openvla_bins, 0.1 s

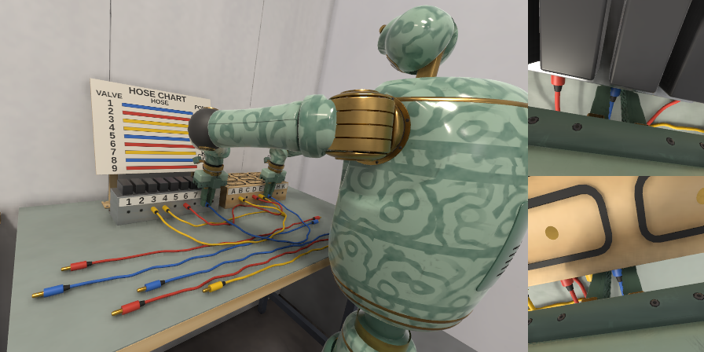R 16 83 1134, -25 90 35, 74 -5 67, 15. L -209 95 925, -25 91 34, 74 -4 67, 15. Base. Camera 378, 15 -96 -23

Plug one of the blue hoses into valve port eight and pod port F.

128 128 128 128 128 128 66 128 128 128 127 128 127 69 128 128 128
